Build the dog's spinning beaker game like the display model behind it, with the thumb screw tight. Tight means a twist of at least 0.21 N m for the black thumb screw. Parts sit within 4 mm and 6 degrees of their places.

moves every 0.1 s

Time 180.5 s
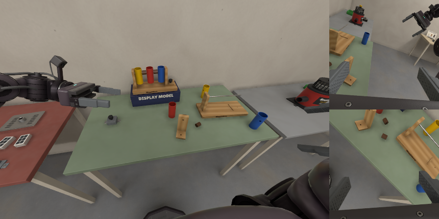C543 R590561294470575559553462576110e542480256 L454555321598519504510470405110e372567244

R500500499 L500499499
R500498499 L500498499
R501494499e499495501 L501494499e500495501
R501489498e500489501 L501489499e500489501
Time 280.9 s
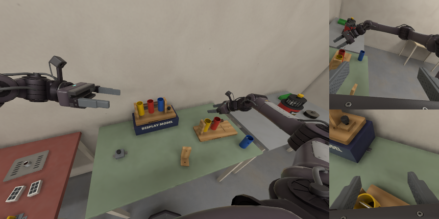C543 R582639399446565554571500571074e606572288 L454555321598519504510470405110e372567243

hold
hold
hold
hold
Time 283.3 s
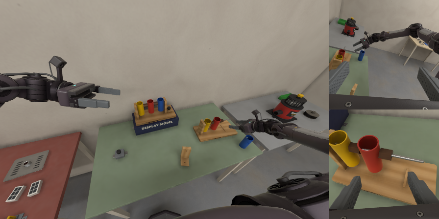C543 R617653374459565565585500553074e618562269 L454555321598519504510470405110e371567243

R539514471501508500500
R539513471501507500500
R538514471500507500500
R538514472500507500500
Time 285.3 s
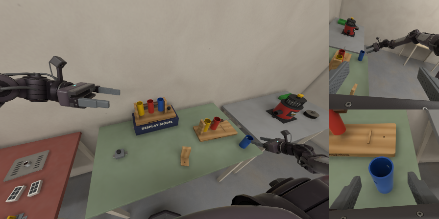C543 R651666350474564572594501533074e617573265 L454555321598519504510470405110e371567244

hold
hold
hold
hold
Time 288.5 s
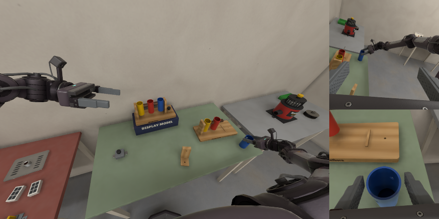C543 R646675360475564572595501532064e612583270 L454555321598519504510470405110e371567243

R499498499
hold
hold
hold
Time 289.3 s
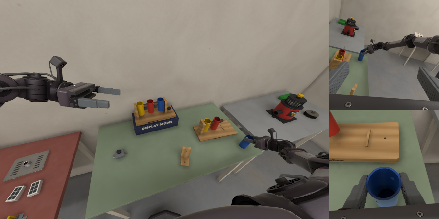C543 R646675360475565572595501532048e612583269 L454555321598519504510470405110e371567243

hold
hold
hold
hold
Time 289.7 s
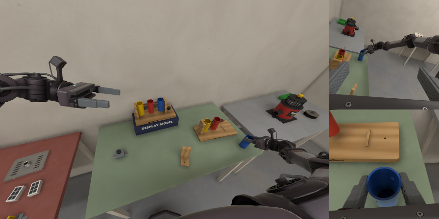C543 R646675360475565572595501532048e612583269 L454555321598519504510470405110e371567243

hold
hold
hold
hold
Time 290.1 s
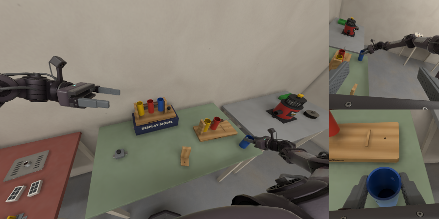C543 R646675360475565572595501532048e612583269 L454555321598519504510470405110e371567243

hold
hold
hold
hold
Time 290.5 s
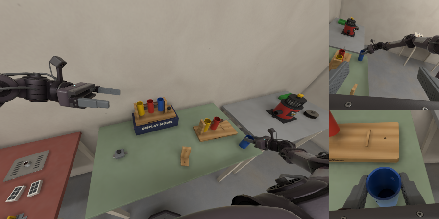C543 R646675360475565572595501532048e612583269 L454555321598519504510470405110e371567243

hold
hold
hold
hold
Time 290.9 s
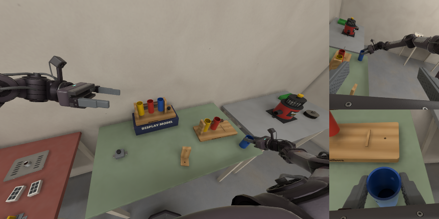C543 R646675360475565572595501532048e612583269 L454555321598519504510470405110e371567243

hold
hold
hold
hold
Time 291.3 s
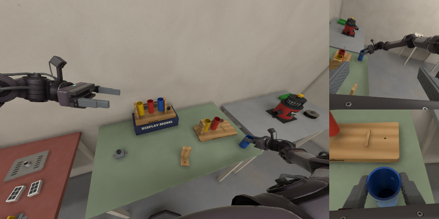C543 R646675360475565572595501532048e612583269 L454555321598519504510470405110e371567243

hold
hold
hold
hold
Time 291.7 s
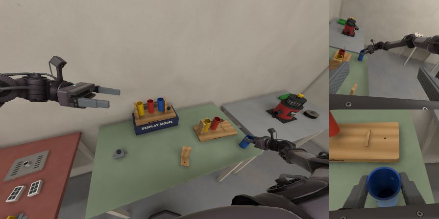C543 R646675360475565572595501532048e612583269 L454555321598519504510470405110e371567243

hold
hold
hold
hold
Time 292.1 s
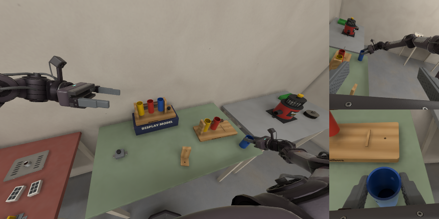C543 R646675360475565572595501532048e612583269 L454555321598519504510470405110e371567243

hold
hold
hold
hold
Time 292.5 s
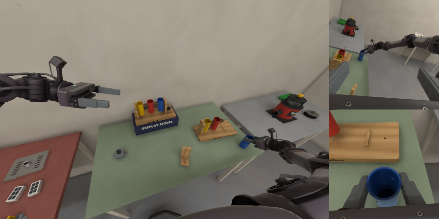C543 R646675360475565572595501532048e612583269 L454555321598519504510470405110e371567243

hold
R500492499
R499485499501501500500
R499478502501503499500
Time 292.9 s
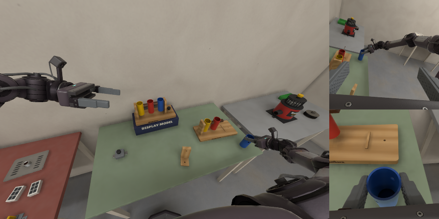C543 R646673360476564573595500531048e613580268 L454555321598519504510470405110e371567243

R498475508500506500500
R501479517500510500500
R504488524500515500500
R507494533500521500500
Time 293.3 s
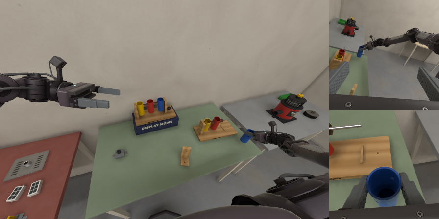C543 R647665368487564576599500517048e616571269 L454555321598519504510470405110e371567244

R510495540500525500500
R509495542500526500500
R506495540500526500500
R498495538500527500500
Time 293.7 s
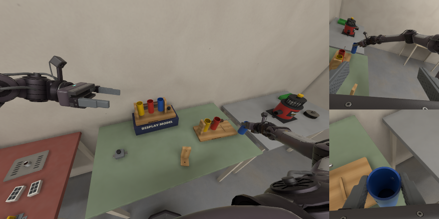C543 R651664386516564575598501479048e611577276 L454555321598519504510470405110e371567243

R490495536501527500500
R483494531500525500500
R479494525500521500500
R482495517500515499500
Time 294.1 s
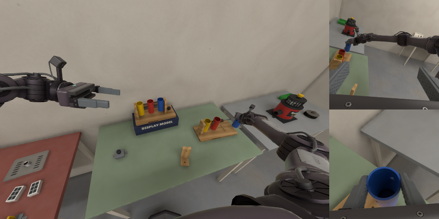C543 R646662400542564564583501445048e601584287 L454555321598519504510470405110e371567243

R487496509500509499500
R494497502501504500500
R498498498
hold
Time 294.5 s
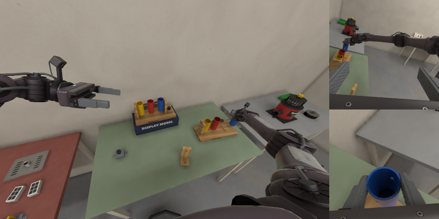C543 R643662403548564561578500438048e597585291 L454555321598519504510470405110e372567243

R499498498500500500500
hold
hold
hold
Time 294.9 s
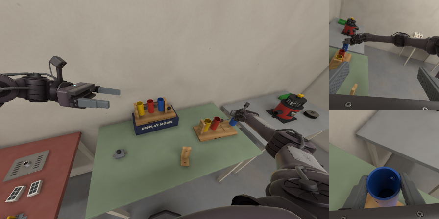C543 R643662403548564560578500438048e597585291 L454555321598519504510470405110e371567243

hold
R499498498
hold
hold
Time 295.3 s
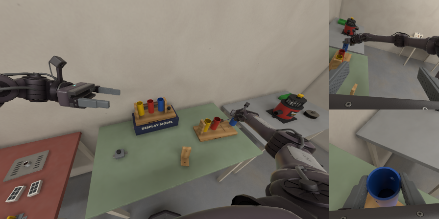C543 R643662403547564561578500438048e597585291 L454555321598519504510470405110e371567243

hold
hold
hold
hold
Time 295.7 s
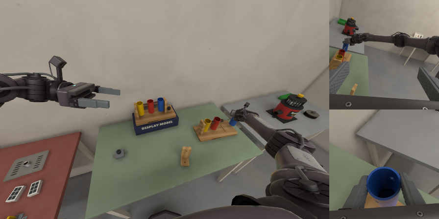C543 R643662403548564561578500438048e597585291 L454555321598519504510470405110e371567243

hold
hold
hold
hold
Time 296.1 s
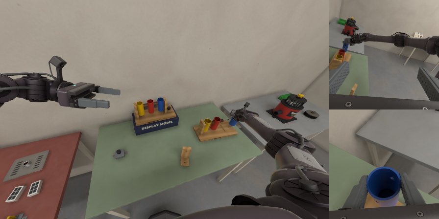C543 R643662403547564561578500438048e597585291 L454555321598519504510470405110e371567243

hold
hold
hold
hold
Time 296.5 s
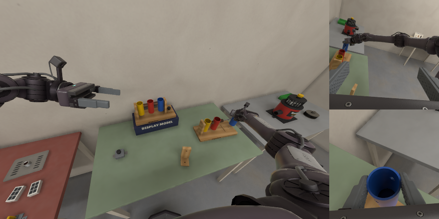C543 R643662403548564561578500438048e597585291 L454555321598519504510470405110e371567243

hold
hold
hold
hold
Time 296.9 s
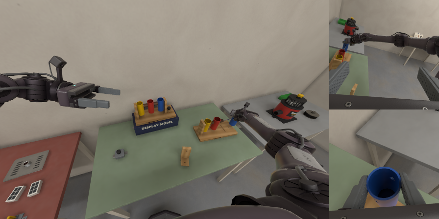C543 R643662403548564561578500438048e597585291 L454555321598519504510470405110e371567243

hold
hold
hold
hold
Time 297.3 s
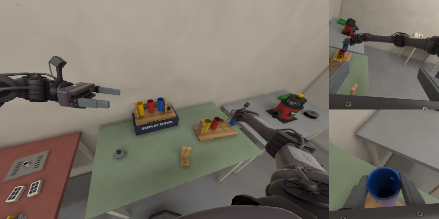C543 R643662403548564561578500438048e597585291 L454555321598519504510470405110e371567243

hold
hold
hold
hold
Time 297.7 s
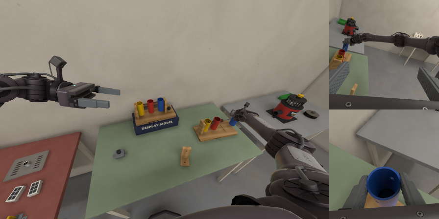C543 R643662403548564561578500438048e597585291 L454555321598519504510470405110e371567243

hold
hold
hold
hold
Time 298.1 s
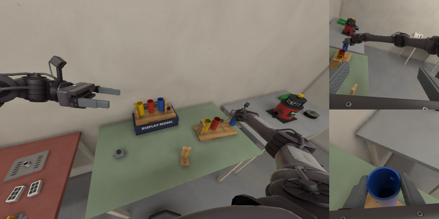C543 R643662403548564561578500438048e597585291 L454555321598519504510470405110e371567243

hold
hold
hold
hold
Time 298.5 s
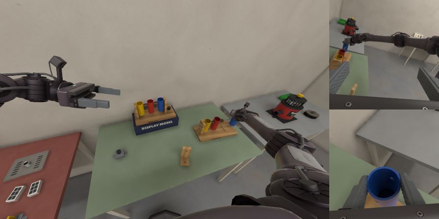C543 R643662403548564561578500438048e597585291 L454555321598519504510470405110e371567243

hold
hold
hold
hold
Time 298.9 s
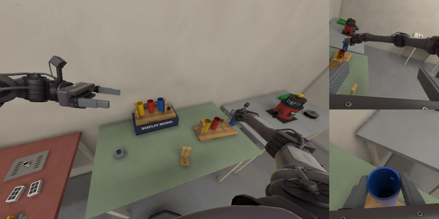C543 R643662403548564561578500438048e597585291 L454555321598519504510470405110e371567243

hold
hold
hold
hold
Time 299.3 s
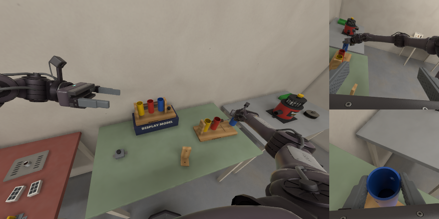C543 R643662403548564561578500438048e597585291 L454555321598519504510470405110e371567243

hold
hold
hold
hold
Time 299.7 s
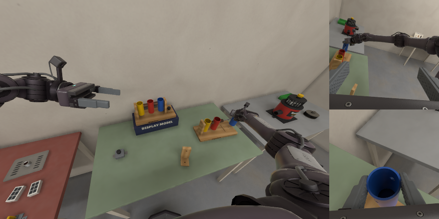C543 R643662403548564561578500438048e597585291 L454555321598519504510470405110e371567243

hold
hold
hold
hold
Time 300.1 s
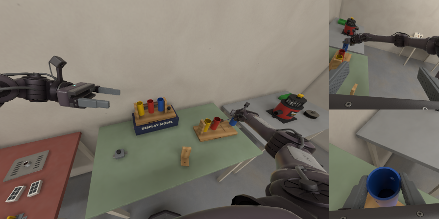C543 R643662403548564561578500438048e597585291 L454555321598519504510470405110e371567243

hold
hold
hold
hold
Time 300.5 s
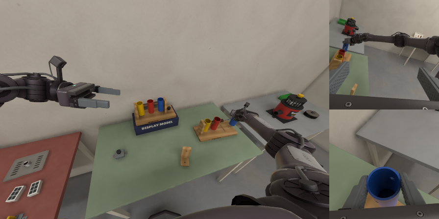C543 R643662403548564561578500438048e597585291 L454555321598519504510470405110e371567243

hold
hold
hold
hold
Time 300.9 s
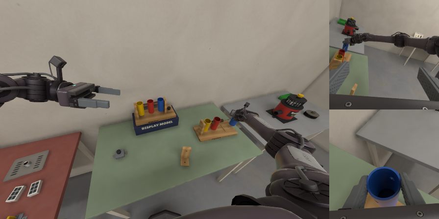C543 R643662403548564561578500438048e597585291 L454555321598519504510470405110e371567243

hold
hold
hold
hold
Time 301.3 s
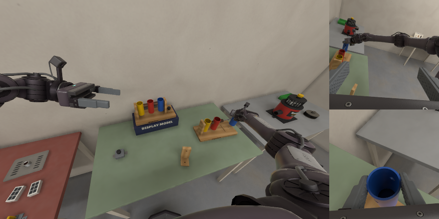C543 R643662403548564561578500438048e597585291 L454555321598519504510470405110e371567243

hold
R495498495
R490497493
R486497492
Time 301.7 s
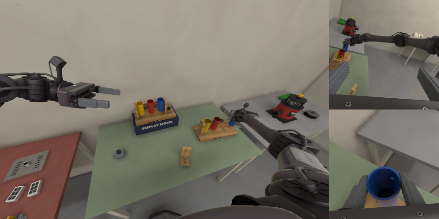C543 R641662402548564561578500438048e599585289 L454555321598519504510470405110e371567243

R484497493
R482499494
R482498495
R481498495
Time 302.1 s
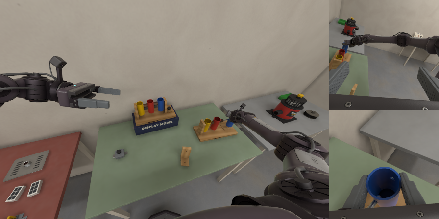C543 R634662400548564561578500438048e602584286 L454555321598519504510470405110e371567243

R482498495
R483498494
R482498494
R481498494
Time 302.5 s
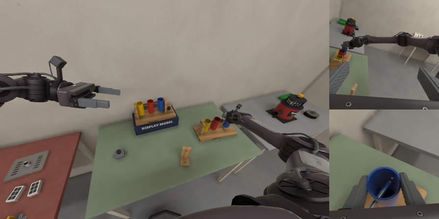C543 R626661398548564561578500438048e603584285 L454555321598519504510470405110e371567243

R481499494
R483499495
R488499496
R493499497
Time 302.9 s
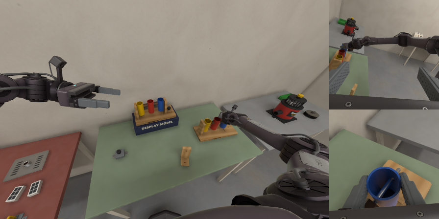C543 R619662397548564561578500438048e604584284 L454555321598519504510470405110e372567243

hold
hold
hold
hold
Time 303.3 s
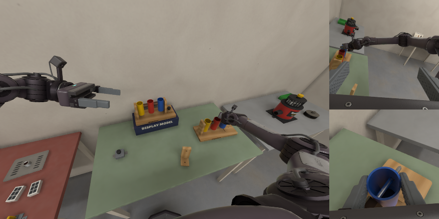C543 R619662397548564561578500438048e603584284 L454555321598519504510470405110e372567243

hold
hold
hold
hold
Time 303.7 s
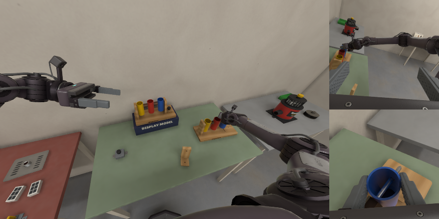C543 R619662397548564561578500438048e604584284 L454555321598519504510470405110e372567243

hold
hold
hold
hold
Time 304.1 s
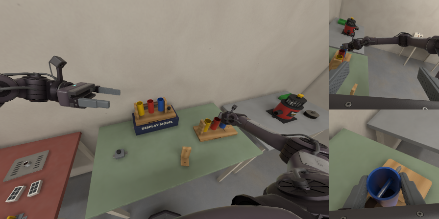C543 R619662397548564561578500438048e604584284 L454555321598519504510470405110e372567243

hold
hold
hold
hold
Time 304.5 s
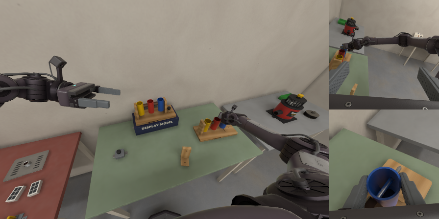C543 R619662397548564561578500438048e604584284 L454555321598519504510470405110e372567243

hold
hold
hold
hold
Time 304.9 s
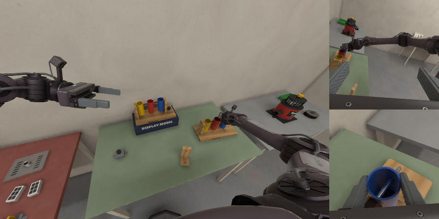C543 R619662397548564561578500438048e604584284 L454555321598519504510470405110e372567243

hold
hold
hold
hold
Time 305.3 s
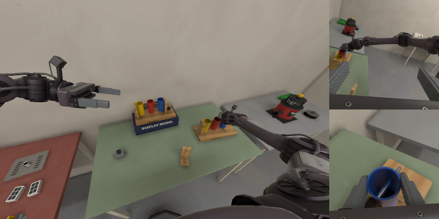C543 R619662397548564561578500438048e604584284 L454555321598519504510470405110e372567243

hold
hold
hold
hold
